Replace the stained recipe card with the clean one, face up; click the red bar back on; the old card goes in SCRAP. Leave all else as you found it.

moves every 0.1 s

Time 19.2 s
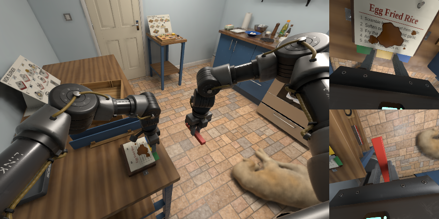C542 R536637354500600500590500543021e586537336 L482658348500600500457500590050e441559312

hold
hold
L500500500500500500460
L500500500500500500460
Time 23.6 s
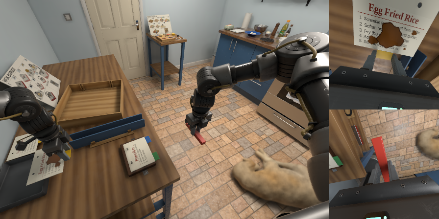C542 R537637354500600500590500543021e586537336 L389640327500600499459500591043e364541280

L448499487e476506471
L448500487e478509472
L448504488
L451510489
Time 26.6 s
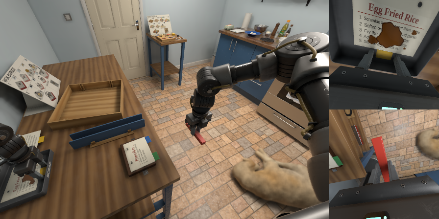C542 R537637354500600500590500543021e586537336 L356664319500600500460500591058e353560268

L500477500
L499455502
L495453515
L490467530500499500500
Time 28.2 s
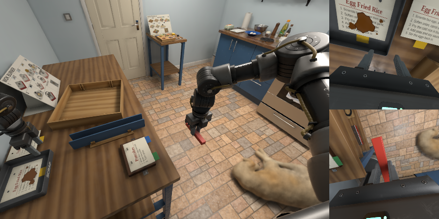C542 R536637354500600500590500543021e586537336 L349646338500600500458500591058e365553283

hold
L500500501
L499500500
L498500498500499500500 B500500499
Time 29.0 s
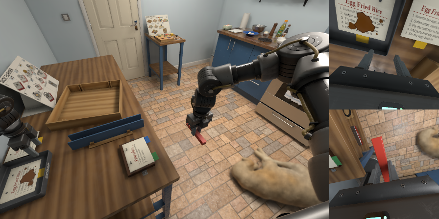C542 R538637354500600500591500542021e588537336 L348647337500600500457500590058e364553282

R505500499500501500500 L496499493500499500500 B501500489
R504499498 L493499490500498500500 B502500488
R503499499500501500500 L492500487500498500500 B502500486
R503500499 L491500485500497500500 B502500485
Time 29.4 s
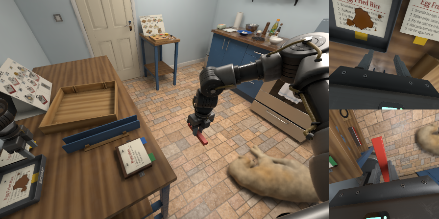C542 R539637353500600500591500541021e589537335 L345646333500600500455500589058e361552278

R503500499 L490500484500497500500 B502500484
R503500499500501500500 L489500481500497500500 B502500483
R504500499 L489500479500497500500 B502500481
R504500499 L488500478500497500500 B503500480
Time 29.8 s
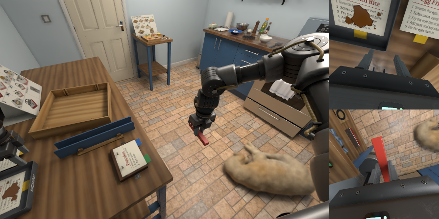C542 R541637353500600500592500540021e590537335 L341647325500600500451500587058e355552271

R503499499 L487499477500497500500 B503500479
R502500499 L486500475500496500500 B503500478
R502500499500501500500 L486500473500496500500 B503500477
R503500499 L487500472500496500500 B503500476
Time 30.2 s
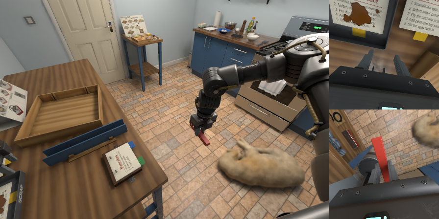C542 R542637352500600500592500540021e591537334 L335647315500600500446500584058e349551261

L486500471500495500500 B503500475
R502500499 L486500469500495500500 B503500475
L486499468500495500500e489498470 B503500475
L486499467500495500500e491497471 B503500475
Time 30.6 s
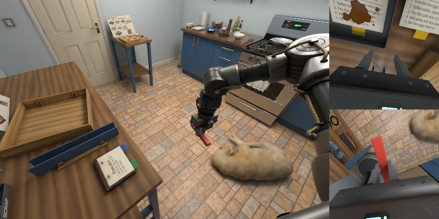C542 R542637352500600500592500539021e592537334 L329646302500600501441500580058e344551249

R501499499 L487500466500495500500 B503500475
L487500466500495500500 B504500475
L487500466500495500500 B504500474
L488500467500495500500 B503500475
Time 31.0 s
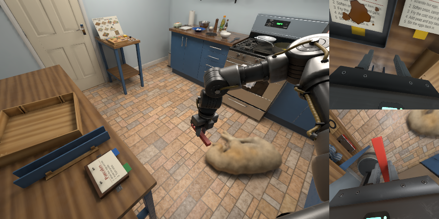C542 R543637352500600500592500539021e592537334 L323646289500600501435499576058e341551235

L489500466499495500500 B503500475
R499500500 L490500465499495500500 B503500476
L491500466500495499500 B503500476
R498500500 L491500466500496500500 B503500478
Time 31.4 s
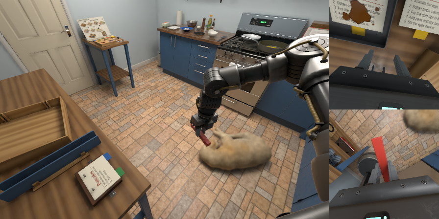C542 R542637352500600500592500539021e592537334 L319647274500600500429500571058e339553222

R498499500 L491500467500496500500 B503500479
R498499501 L493500468500495500500 B502500480
R498500501 L494500470500495500500 B502500480
L495500471500496500500 B503500481
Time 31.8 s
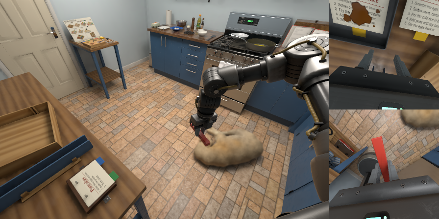C542 R542637352500600500592500539021e591537335 L316647261500600501425500566058e339556209

R498500500500499500500 L495500473500496500500 B503500483
R497500501 L495500475500497500500 B502500485
R496500501 L496500475499497500500 B501500486
R497499501 L497500476499497500500 B501500487
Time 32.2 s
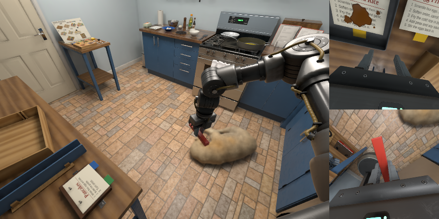C542 R540637353500600500592500540021e590537335 L314646250500600500422500562058e341558199

R497499501500499500500 L498500479500497500500 B502500489
R497500501 L498500483500497500500e505507485 B502500491
R496500501500499500500 L498500484500497500500e504508486 B501500492
R496500501 L498500487e503506489 B500500493
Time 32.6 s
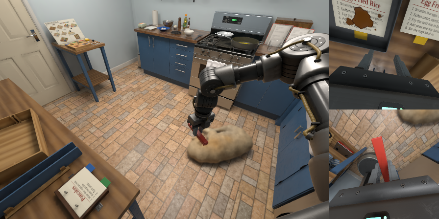C542 R539637353500600500591500541021e589537335 L313646242500600500419500559058e342561192

R497499500500499500500 L499500489500499500500e503503491 B500500496
R497500500 L499500490500499500500e501503495 B501500498
R496500501500499500500 L499500492500499500500
R496500502 L499500495500499500500
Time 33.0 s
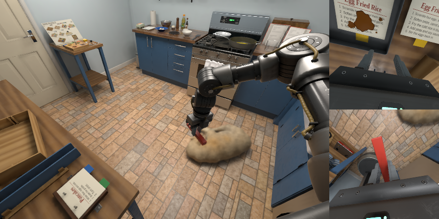C542 R537637354500600500591500542021e587537336 L312647238500600501418500558058e343563190

R496500502 L499500496
hold
hold
R501500499 L501500500
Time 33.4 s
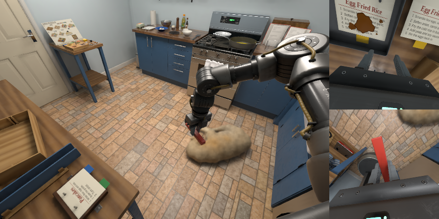C542 R536637354500600500590500543021e586537336 L312647237500600500418500557058e344563189

hold
hold
hold
L483500505
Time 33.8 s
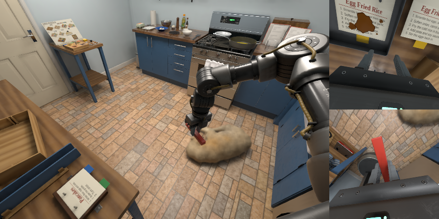C542 R536637354500600500590500543021e586537336 L312647237500600500418500557058e344563189

L466501510
L458503513
L459505514
L462506513
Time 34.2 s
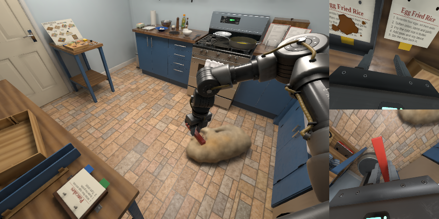C542 R537637354500600500590500543021e587537336 L297648242501600500418501557058e340557205

L465507510499499501500e497502553
L467508509e500513557
L470510509e505524561
L479507508e506521546
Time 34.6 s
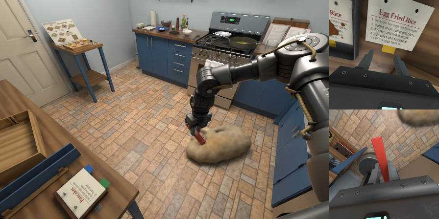C542 R536637354500600500590500543021e586537336 L283651246501600500417501556058e340562229

Le504511520
hold
hold
hold
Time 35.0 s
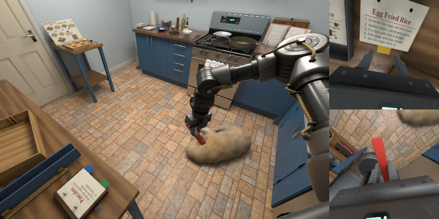C542 R536637354500600500590500543021e586537336 L281652247500600499418500557058e341565234

hold
L500512501501501500500
L501521500
L501521498
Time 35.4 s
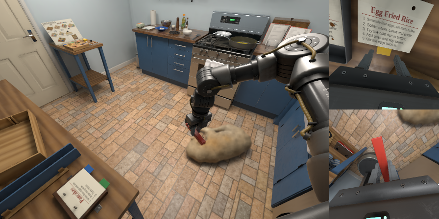C542 R536638354500600500590500543021e586537336 L281657247500600500418500557058e341567233

L500515499
L500509500
L500505500
L500503500
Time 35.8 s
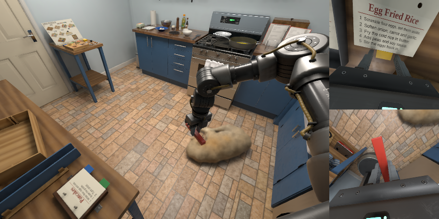C542 R536637354500600500590500543021e586537336 L281661247500600500418500557058e342571235

hold
hold
L500499500500500500460
L500499500500500500460
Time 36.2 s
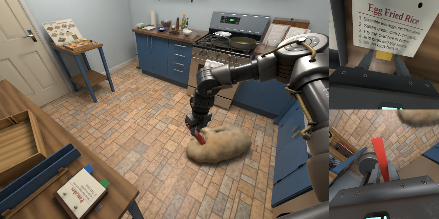C542 R536637354500600500590500543021e586537336 L281662247500600500418500557058e342571235

L500500500500500500460
L500500500500500500460
L500500500500500500460
L500500500500500500490
L501500500500500500490
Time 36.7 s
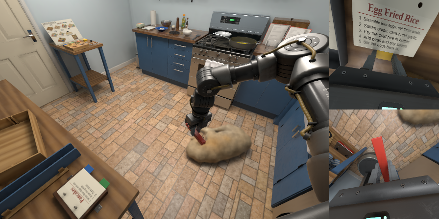C542 R536637354500600500590500543021e586537336 L281662247500600500418500557043e342571235

L501500500500500500490
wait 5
L500500499
L500499499
hold
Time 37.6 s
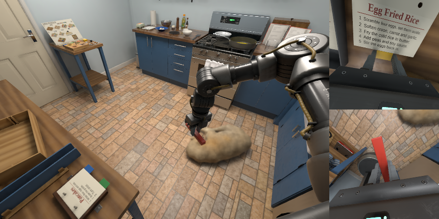C542 R536637354500600500590500543021e586537336 L281662246500600500418500557043e342571235

hold
hold
L500486500
L501471500
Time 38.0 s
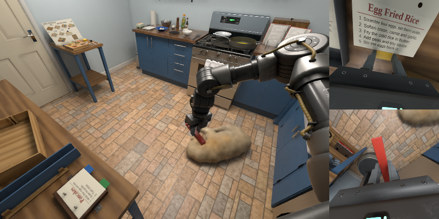C542 R537637354500600500590500543021e587537336 L281658247500600501418500557043e342569234

L504457501
L511453503
L526464510
L540477518
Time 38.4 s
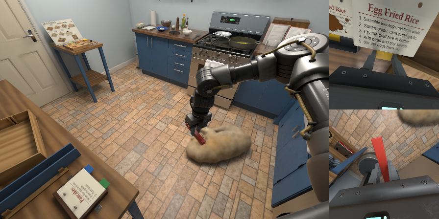C542 R536637354500600500590500543021e586537336 L288642250500600500418499557043e339557223

L547489522
L550496524
L552500525
L553500525
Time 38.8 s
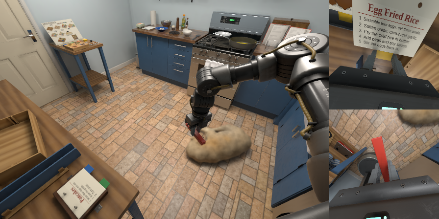C542 R536637354500600500590500543021e586537336 L308640259499600500418499557043e339556210

L552500524
L552500524
L552500524
L552501524
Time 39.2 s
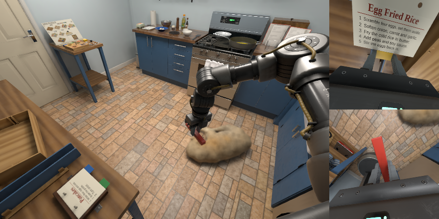C542 R536637354500600500590500543021e586537336 L330640269499600501418499557043e339555211

L552501524
Re499500500 L552501524e499495526
L553501523
L553500524
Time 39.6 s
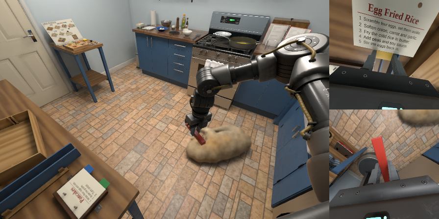C542 R536637354500600500590500543021e586537336 L351640279499600501418499557043e339554221

L553500523
L552500524e506493543
L552501524e509489548
L551500524e513487551
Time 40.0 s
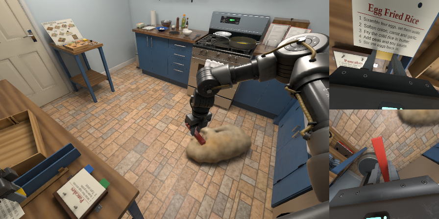C542 R536637354500600500590500543021e586537336 L372640289500600500418499557043e341551238

L551500523e516491551
L550499523e519493551
L550500523
L551500523500500500500
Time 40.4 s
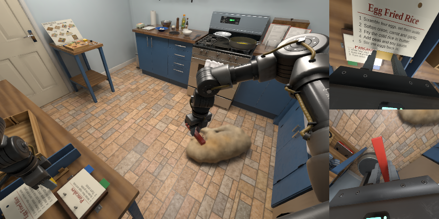C542 R536638354500600500590500543021e586537336 L393641299500600500418500557043e349548260

L550500523
L551500524
L551504523e536502546
L547511521e538505542
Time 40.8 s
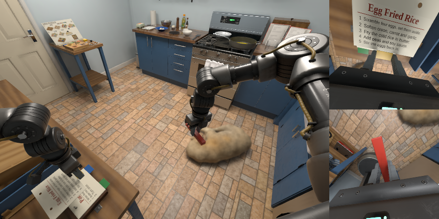C542 R536637354500600500590500543021e586537336 L414641308500600500418499557043e363548281

L534526516
L521538510
L509530503
L501511501
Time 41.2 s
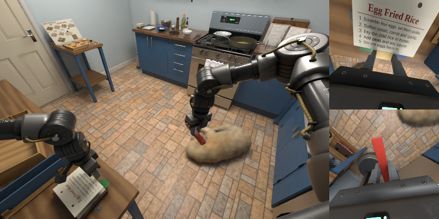C542 R536637354500600500590500543021e586537336 L423653312500600500418500557043e373557290

hold
hold
hold
hold
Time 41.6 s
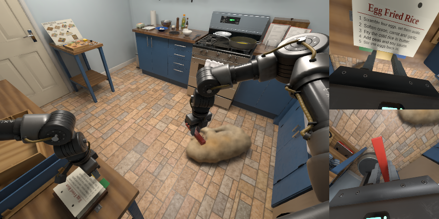C542 R536637354500600500590500543021e586537336 L422653312500600501418499557043e372557290

L500504500
L501507499
L501509498
L500508499
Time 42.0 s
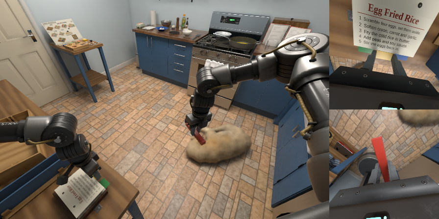C542 R536637354500600500590500543021e586537336 L422656312500600500418500557043e373559290

L500508500
L500508500
hold
L500502500
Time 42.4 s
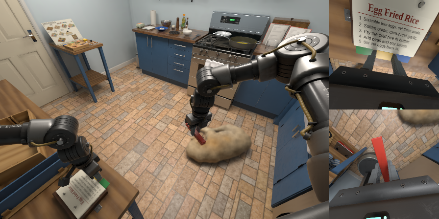C542 R536637354500600500590500543021e586537336 L422659312500600500418500557043e373561290

hold
hold
L500499500500500500510
L500499500500500500509
hold
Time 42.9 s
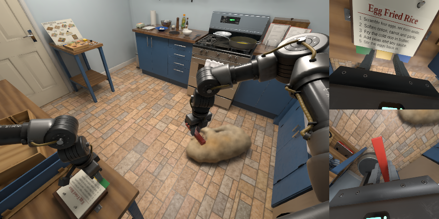C542 R536637354500600500590500543021e586537336 L422658312500600500418500557053e373561290

L500500499
L500499499
L500491500
L500481500
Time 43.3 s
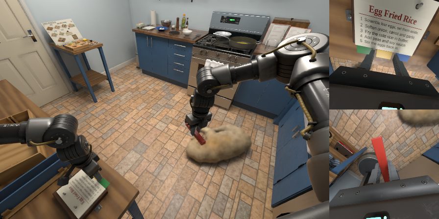C542 R536637354500600500590500543021e586537336 L422656312500600500418500557052e373560290

L499469499
L495462497e493470494
L483465493e486467486
L471475487e479470477
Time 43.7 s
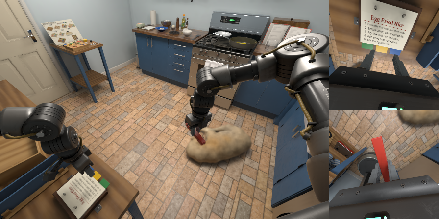C542 R536638354500600500590500543021e586538336 L417643310500600501418499557052e369550287

L463485484e472480469
L463492484e473490468
L476497489
L491499496
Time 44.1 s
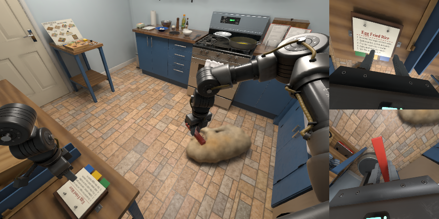C542 R537637354500600500590500543021e587537337 L406639305500600501418500557052e360544276

hold
hold
L501500500
hold
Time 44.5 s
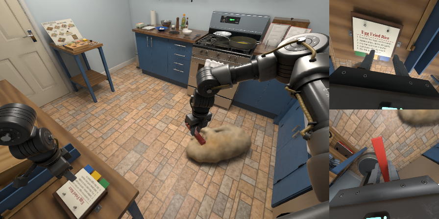C542 R536637354500600500590500543021e586537336 L406639305500600500418500557052e359544275

hold
L499500499
hold
hold
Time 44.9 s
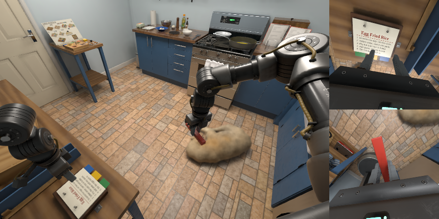C542 R536637354500600500590500543021e586537336 L405639304500600500418500557052e359544275

hold
hold
B500500503
B500500513
B500500528
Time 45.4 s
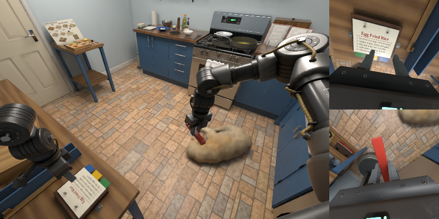C542 R536637354500600500591500543021e586537336 L405639304500600500418500557052e359544275

R498499500 L499500499 B500500543
B500500555
R497499499 L497501498 B500500565
B500500572
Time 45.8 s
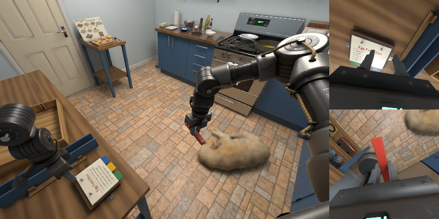C542 R536637354500600500590500543021e586537336 L405639304500600500418500557052e359544275

R499500500 B500500575
R500500500 B500500576
B500500573
B500500566
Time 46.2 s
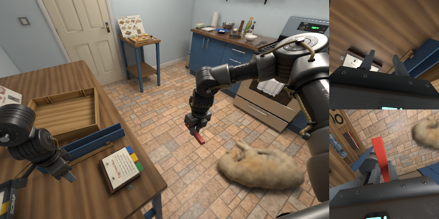C542 R536637354500600500590500543021e586537336 L405639304500600500418500557052e359544275

B500500558
L501499500 B500500547
R502500500 B500500534
R503500500 B500500519
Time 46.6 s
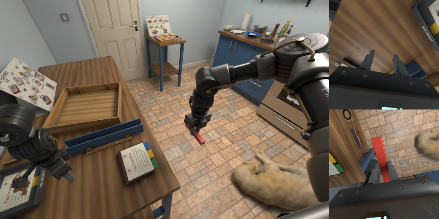C542 R536637354500600500590500543021e586537336 L405639304500600500418500557052e359544275

L502499501
R503500500
L502500501
hold
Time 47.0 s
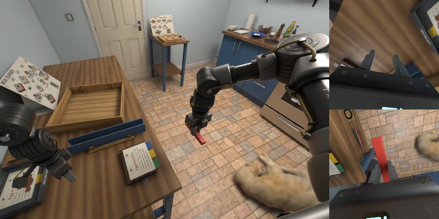C542 R536637354500600500591500543021e586537336 L405639304500600500418500557052e359544275

hold
hold
R480500493
R461501486
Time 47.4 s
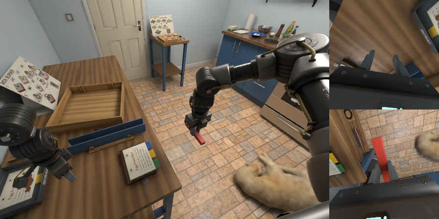C542 R534637353500600500591500542021e584538337 L406639305500600500418500557052e359544276

R451502482
R448502482
R450501483
R452501483e454501502
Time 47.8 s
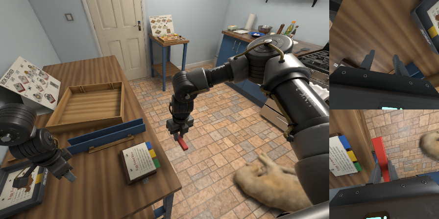C542 R513638346501600500591499542021e566539340 L406639304500600500418500557052e360544275

R452501482e454502500
R452501482e452503497
R450502482
R450502483
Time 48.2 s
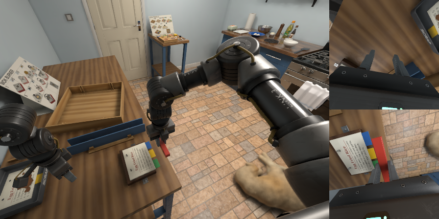C542 R492639339501600500591500543021e546540339 L406639304500600500418500557052e359544275

R450501483
R451501483
R452501483
R452504482
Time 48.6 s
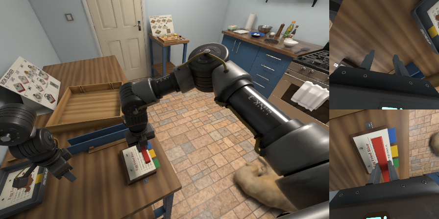C542 R472639332501600500590500543021e526543334 L406639304500600500418500557052e359544275

R457512485
R466520488501501500500
R480526493
R491527497
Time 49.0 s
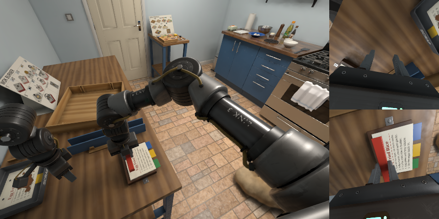C542 R457647326501600500591499542021e512550328 L406639305500600500418500557052e360544276

R498518499500500501500e495509498
R500506500e499502500
Re501500501
hold
